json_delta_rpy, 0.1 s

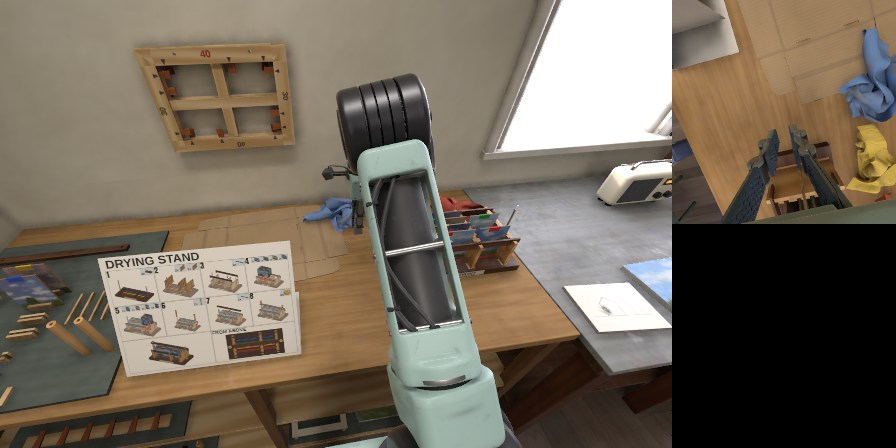R 611 -31 185, -2 0 -100, 100 1 -2, 20. Base. Camera 3 122 746, 74 -11 -67, -15 -99 0

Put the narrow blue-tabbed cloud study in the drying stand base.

{"base": {"forward": 0.0, "left": 9.1, "turn_left": 0.0}}
